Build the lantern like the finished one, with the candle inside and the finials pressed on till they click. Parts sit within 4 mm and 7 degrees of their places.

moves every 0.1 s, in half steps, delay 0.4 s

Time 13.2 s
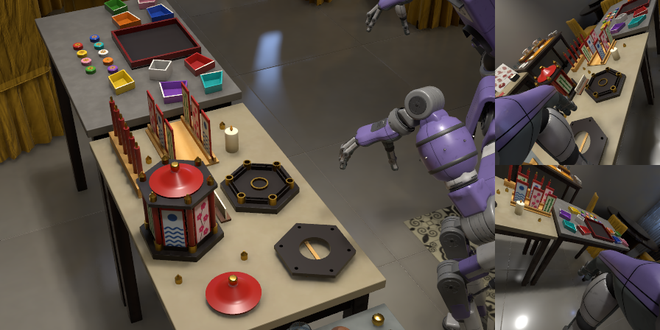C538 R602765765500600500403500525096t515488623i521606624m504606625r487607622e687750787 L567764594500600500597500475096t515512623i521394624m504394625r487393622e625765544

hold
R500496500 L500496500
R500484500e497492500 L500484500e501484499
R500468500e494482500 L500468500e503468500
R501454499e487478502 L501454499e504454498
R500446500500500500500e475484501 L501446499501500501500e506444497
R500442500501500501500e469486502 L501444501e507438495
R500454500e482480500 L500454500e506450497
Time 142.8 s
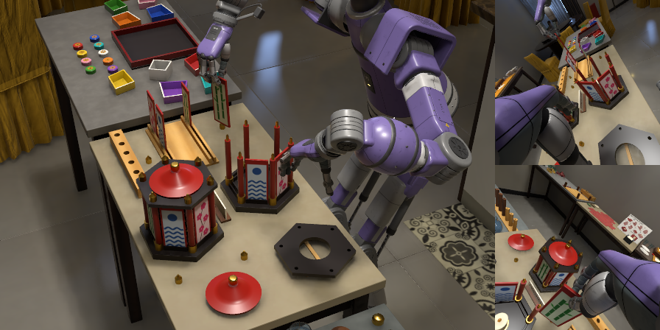C538 R481741653508599494436500423000t516542624i522557624m503556623r490540566e487687750 L530760574500600500570500429096t515512623i521394624m504394625r487393622e604747575

R606492461478496488500e500490465
R606500463480496490500
R597520477488494492500
R589546491498494496500
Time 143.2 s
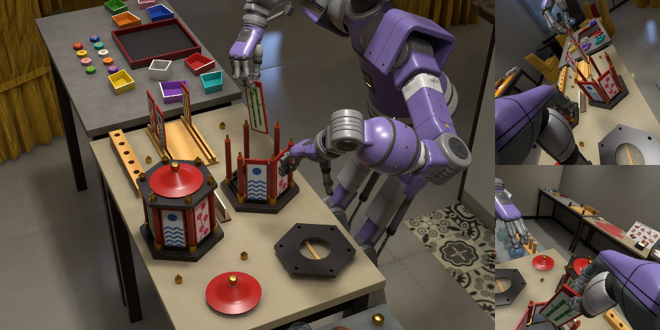C538 R503738644517596478438493422000t516542624i522557624m503556623r490540566e488684746 L530760574500600500570500429096t515512623i521394624m504394625r487393622e604747575

R570572509511494499500e498508436
R553588521520496505500e500510435
R530592530524506506500e504510436
R510586531524518506500e507512436
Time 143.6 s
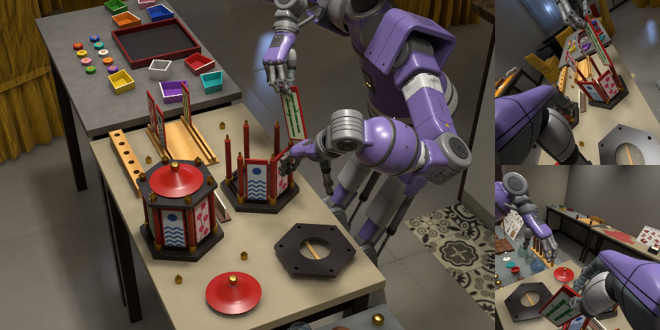C538 R522741638522593470441489420000t516542624i522557624m503556623r490540566e488683738 L530760574500600500570500429096t515512623i521394624m504394625r487393622e604747575

R491572527522528509500e512504438
R482562526518532510500
R479556524516534512500
R477556522516534512500
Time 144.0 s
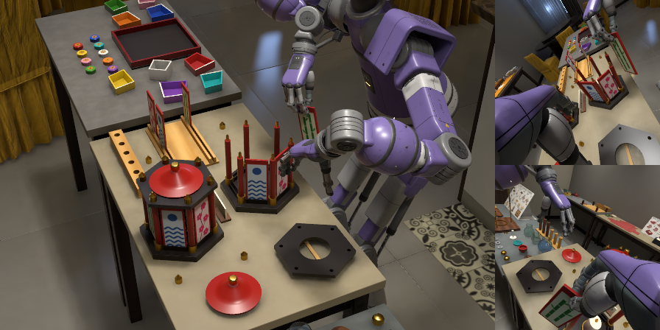C538 R531761644518597485438500422000t516542624i522557624m503556623r490540566e488686721 L530760574500600500570500429096t515512623i521394624m504394625r487393622e604747575

R478554521513532512500
R478548518511528512500
R476530508507518507500
R473514497503508503500e504502496
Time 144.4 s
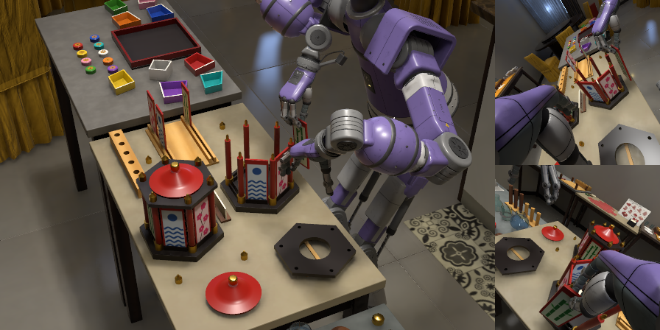C538 R527773649509599493422503437000t516542624i522557624m503556623r490540566e490688712 L530760574500600500570500429096t515512623i521394624m504394625r487393622e604747575

R473504491501504501500e500494506
R477500490e495500509
R485498492e495498509
Re497502503
